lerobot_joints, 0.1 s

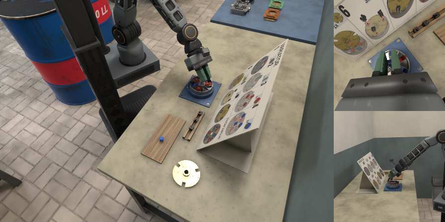R joints 68 10 122 108 -15 86, 200 -473 100, 2 -71 -71, -100 -3 0, 13. Torso joints 346. Base. Camera -248 -947 706, 28 54 -79, 85 -53 -5
{"j1.pos": 68.2, "j2.pos": 10.5, "j3.pos": 121.7, "j4.pos": 108.0, "j5.pos": -14.7, "j6.pos": 85.9, "grip.pos": 14, "t1.pos": 346.4, "forward.pos": 0.0, "left.pos": 0.0, "turn_left.pos": 0.0}

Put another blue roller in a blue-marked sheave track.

{"j1.pos": 68.9, "j2.pos": 14.1, "j3.pos": 119.7, "j4.pos": 101.2, "j5.pos": -13.7, "j6.pos": 92.5, "grip.pos": 0, "t1.pos": 346.4, "forward.pos": 0.1, "left.pos": 0.0, "turn_left.pos": 0.0}
